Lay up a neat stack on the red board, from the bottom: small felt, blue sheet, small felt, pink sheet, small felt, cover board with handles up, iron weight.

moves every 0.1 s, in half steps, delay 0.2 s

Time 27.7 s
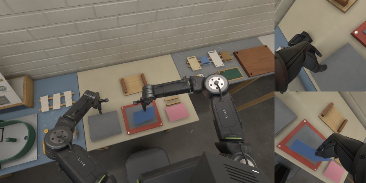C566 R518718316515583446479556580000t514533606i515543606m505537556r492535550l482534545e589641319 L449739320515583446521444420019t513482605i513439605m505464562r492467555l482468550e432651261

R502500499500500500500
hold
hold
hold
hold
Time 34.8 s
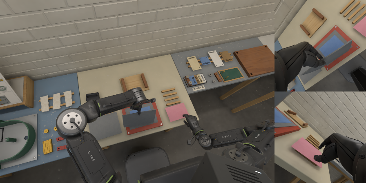C566 R588737307486588546474452584014t513521604i512558605m506536562r492534555l482533550e661665276 L515707309514582445521443420000t513469605i514455606m506463556r492465550l482466545e452632278

hold
hold
hold
hold
hold
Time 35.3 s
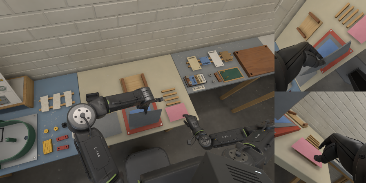C566 R588737307486588546474452584014t513521604i512558605m506536562r492534555l482533550e661665276 L520707310515582446521443420000t513469605i514455606m506463556r492465550l482466545e455632280

hold
R496498498 L495500496
hold
hold
R498498497
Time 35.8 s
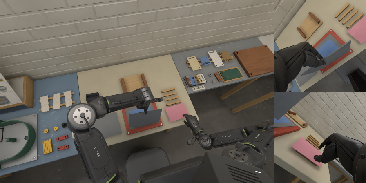C566 R588737307486588546474452584014t513521604i512558605m506536562r492534555l482533550e661665276 L520707310515583446521444420000t513469605i514455606m506463556r492465550l482466545e454632280

hold
L499498498
hold
hold
hold
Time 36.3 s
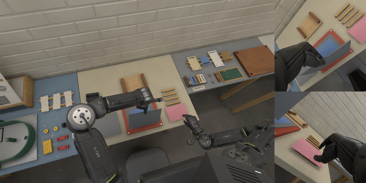C566 R588737307485588546474452584014t513521604i512558605m506536562r492534555l482533550e661665276 L519707310515583446521444420000t513469605i514455606m506463556r492465550l482466545e454632280

hold
hold
hold
hold
hold
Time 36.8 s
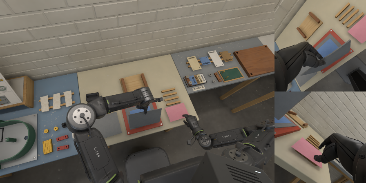C566 R588737307485588546474452584014t513521604i512558605m506536562r492534555l482533550e661665276 L519707310515583446521444420000t513469605i514455606m506463556r492465550l482466545e454632280

hold
hold
hold
hold
hold
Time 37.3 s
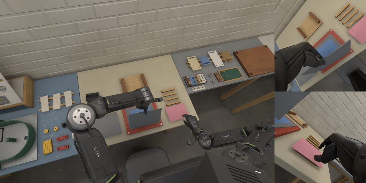C566 R588737307485588546474452584014t513521604i512558605m506536562r492534555l482533550e661665276 L519707310515583446521444420000t513469605i514455606m506463556r492465550l482466545e454632280

hold
hold
hold
hold
hold
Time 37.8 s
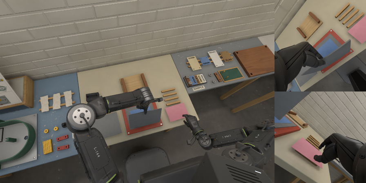C566 R588737307486588546474452584014t513521604i512558605m506536562r492534555l482533550e661665276 L519707310515583446521444420000t513469605i514455606m506463556r492465550l482466545e454632280

hold
hold
hold
hold
hold
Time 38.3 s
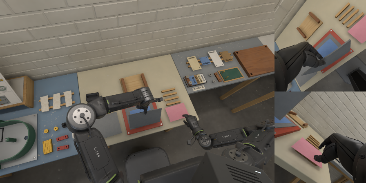C566 R588737307486588546474452584014t513521604i512558605m506536562r492534555l482533550e661665276 L519707310515583446521444420000t513469605i514455606m506463556r492465550l482466545e454632280

hold
R499506494508500502500 L497514495498500504500
R499512491518500505500e492528495 L497532492497498507500
R499524494529500508500e485548495 L497546492498498508500
R496532500535500511500e480562491 L498548497498498508500
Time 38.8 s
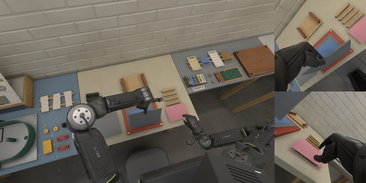C566 R588737307485587547474450583014t513521604i512558605m506536562r492534555l482533550e660667276 L519708310514582445522443421000t513469605i514455606m506463556r492465550l482466545e455633280

R493536504538500512500e477572482 L491540515
R492538505538500512500e479576466 L486532537
R494534501532500510500e482568457 L481532557
R496532500526500507500e486556459 L480536562
R498528504e488540470 L482544561
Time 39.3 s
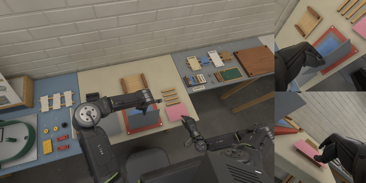C566 R586744309479571567479430568014t513521604i512558605m506536562r492534555l482533550e656681271 L518717313511582444525443422000t513469605i514455606m506463556r492465550l482466545e458638283

R496524512e489528483 L484552557
R493516519e490518492 L484560550
R491508522e493510497 L485566545
R493498519e498504497 L487570536
R496488509e503498493 L489572528
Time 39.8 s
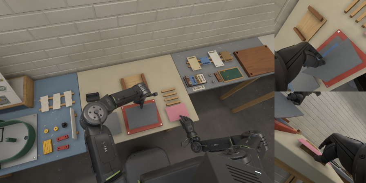C566 R586749311477564573481423561014t513521604i512558605m506536562r492534555l482533550e654687267 L514727326511582443525443422000t513469605i514455606m506463556r492465550l482466545e464647286

R498478501e509492492 L493570519
R499470498e512488493 L495564510
R497476499e508490495 L496544505
L498522501
hold
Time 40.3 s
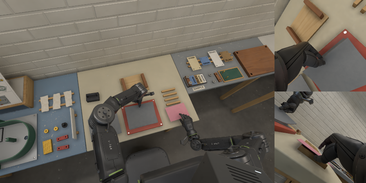C566 R585746313477564573481424561014t513520605i512558605m506536562r492534555l482533550e656685266 L513742331511582444525443422000t513469605i514455606m506463556r492465550l482466545e469657287

R499496498
hold
hold
Rt500505500i500496500 L498498497517500504500t500492497i501508497
R500498496 L498498497531500509500t500499498i500500499m500500503r500500502l500500501e478492495
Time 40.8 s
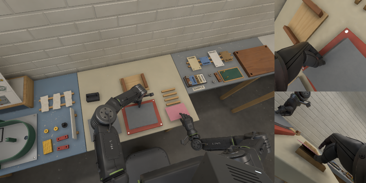C566 R585744313477564573480424561014t513521604i512558605m506536562r492534555l482533550e656685265 L513744331511582444525443422000t513469605i514455606m506463556r492465550l482466545e469658287

R500496496t500505500i500496500e503502489 L498498497542500511500t500508499i499491499m500500505r500502503l500501503e468498490
Rt500504500i501496500e503504486 L498500497545500512500t500510499i499489499m500500505r500502503e468508487
R500496496t500504500i501496500 L499500498548500512500t500511500i499488499m500500502r500501503
R500496496t500504500i501496500 L501500497547500511500t500506500i500494500m500500502l500500501
R501496497t500505500i500496500e501502487 L500498500541500509500t500502500l500500501
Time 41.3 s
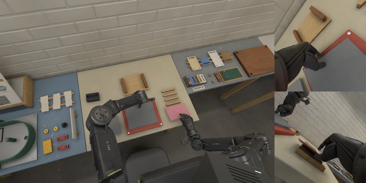C566 R585744313477564573480423561004t513528605i513552605m506536562r492534555l482533550e657685264 L512744332504595468528468410011t512477604i513444605m506463561r492467554l482467548e464657285

R501496497t500505500i500496500e502502485 L498492501533500508500r500499501l500500501
R500496496t500505500i500496500e502504485 L490480499524500504500i500501500l501500501
R500494496t500505500i501495500e501502487 L475466494518500498500
Rt500505500i501495500e503502489 L442460480519500488500
Rt500506499i501494499 L411460464524500482500
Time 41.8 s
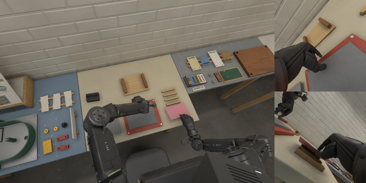C566 R585744313477564573481423561000t513534605i514547606m505536562r492534555l482533550e657685261 L511742333500600490529491405014t512479604i513442605m506464562r492466555l482467549e461656284

R498494497t500507499i501493498 L389464444531500478500
R498492497i500495499 L384464431534500479500e363494383
R497478502t500509497i501491497m500500498r500500499l501500499 L390466418533498481500
R493460511t501511497i502488496m500500497r500500497l501500498 L397468411531498485500
R482430521 L406472403528496492500e404520343
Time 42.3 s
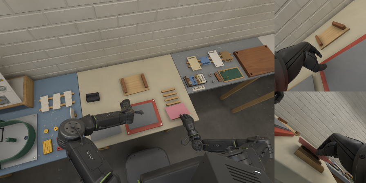C566 R585742313477564573480424561000t513535606i514546606m505537562r492534555l482533550e658685260 L491734323513598511529507405014t512479604i513442605m506464562r492466555l483467550e435653264

R467406523m500500497l500500498 L411478395528496499500
R440400517m500500497r500500498l500500498 L418482388526496507500
R412410506r500500498l500500498 L424486383526496515500e458516342
R386432496503502501500m500500498e448578500 L433494379523496521500e472512350
R372452488m500500498r500501499l500501499e421614476 L440502377521496527500e485510360
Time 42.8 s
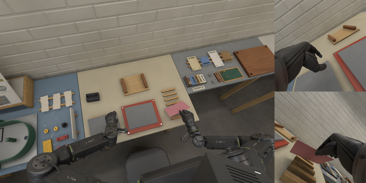C566 R576725316477565573480424562000t513534606i515545606m505537558r492534551l482533547e659682263 L473729303513594531531526409014t512479604i513442605m506464562r492466555l483467550e419657232

R366470482501504502500l500501499e398630462 L448516377519496530500e495508387
R364484479r500501499e378630452 L457530383519498533500e502512413
R363494477500504500500e364618453 L473542408515500531500e505522452
R361500478500504500500e352602449 L483548440510500524500e507532481
R362504480e348584449 L494536468505500516500
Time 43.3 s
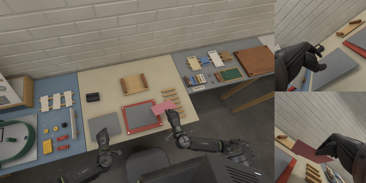C566 R549719313479564574482423562000t513534606i515545606m505537556r492535550l482534545e638707257 L462732279493589545526545414014t512479604i513442605m506464562r492466555l483467550e418659209

R366508482500502500500e353564462 L499522487503500508500
R386508484e377542478
R409506486e406524493
R444504490 L503498498
hold
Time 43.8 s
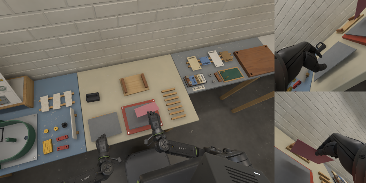C566 R523720310481564574483423562000t513534606i515545606m505537556r492535550l482534545e610720250 L461737276487587547523549416014t512479604i513442605m506464562r492466555l483467550e418663209

R493500497
hold
hold
hold
hold
hold
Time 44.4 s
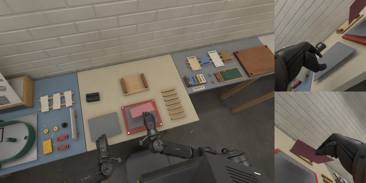C566 R519720310480564574483423562000t513534606i514545606m505537556r492535550l482534545e606721250 L461737275488587547523549416014t512479604i513442605m506464562r492466555l483467550e418663209

R507500500 L504498500
L506498499
hold
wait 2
R502512496499504506500 L504504495508500502500
R503524493497508511500 L507512493517498504500e508530505
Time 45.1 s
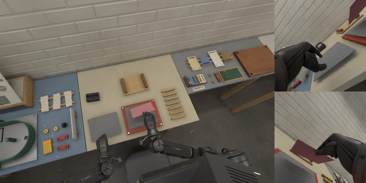C566 R519721310480564574483423562000t513534606i514545606m505537556r492535550l482534545e607720250 L461737275488587547523549416014t512479604i513442605m506464562r492466555l483467550e418663209

R503536493496512517500e485504469 L507524496527498509500e514552510
R504540491496514517500e480506456 L507532503535496511500e523570507
R502544492495512515500e482504460 L507536507538496512500e533584489
R503546489496508512500 L505538508540496511500e541588467
R507542484 L502536503531496509500e541576460
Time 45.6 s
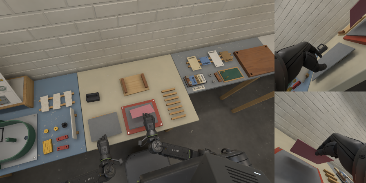C566 R520726309480564574494424564000t513534606i514545606m505537556r492535550l482534545e604721244 L462740276483578560521562424014t512479604i513442605m506464562r492466555l483467550e422673211

R510542475 L500532500524496508500e535558466
R511544469 L500528504e527540479
R510548470500502500500 L499524513e520528490
R507550477 L495516522e511518495
R505546485 L494506525e506510499
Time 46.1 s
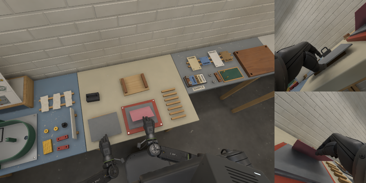C566 R521736305479564574498424565000t513534606i514545606m505537556r492535550l482534545e605721241 L462747278478565573519576438014t512479604i513442605m506464562r492466555l483467550e429686205

R503530493 L496496519e502502496
L497488511e499496494
R502504499 L502478503e495490489
L503472501e494488487
L502476499
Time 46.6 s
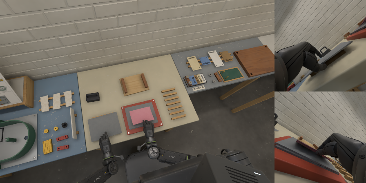C566 R521743303480564574499424565000t513534606i514545606m505537556r492535550l482534545e604721240 L460748282477565573519576438014t512479604i513442605m506464562r492466555l483467550e429686204

L502486499
hold
hold
hold
R503498501489500497500t500510497i501491497 Lt500496500i500504500
